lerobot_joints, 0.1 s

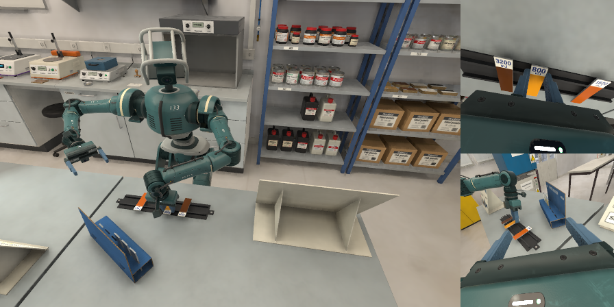R joints 44 84 -52 126 -37 19 -64, 442 -184 168, 52 82 -22, 84 -54 0, 110. L joints 85 31 -90 82 99 -96 -125, 471 148 26, -28 -2 -96, 6 -100 1, 29. Torso joints 350. Base. Camera 1051 521 751, -81 -16 -57, -21 98 2
{"right_j1.pos": 43.5, "right_j2.pos": 83.6, "right_j3.pos": -52.1, "right_j4.pos": 125.7, "right_j5.pos": -36.7, "right_j6.pos": 18.6, "right_j7.pos": -64.5, "right_grip.pos": 100, "left_j1.pos": 85.0, "left_j2.pos": 31.2, "left_j3.pos": -89.6, "left_j4.pos": 82.2, "left_j5.pos": 99.3, "left_j6.pos": -96.4, "left_j7.pos": -125.1, "left_grip.pos": 26, "t1.pos": 350.0, "forward.pos": 0.0, "left.pos": 0.0, "turn_left.pos": 0.0}

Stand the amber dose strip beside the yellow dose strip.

{"right_j1.pos": 43.5, "right_j2.pos": 83.7, "right_j3.pos": -52.0, "right_j4.pos": 125.8, "right_j5.pos": -36.6, "right_j6.pos": 18.5, "right_j7.pos": -64.6, "right_grip.pos": 100, "left_j1.pos": 86.5, "left_j2.pos": 32.3, "left_j3.pos": -88.5, "left_j4.pos": 84.8, "left_j5.pos": 98.8, "left_j6.pos": -96.6, "left_j7.pos": -124.3, "left_grip.pos": 19, "t1.pos": 350.0, "forward.pos": -0.1, "left.pos": 0.0, "turn_left.pos": 0.0}
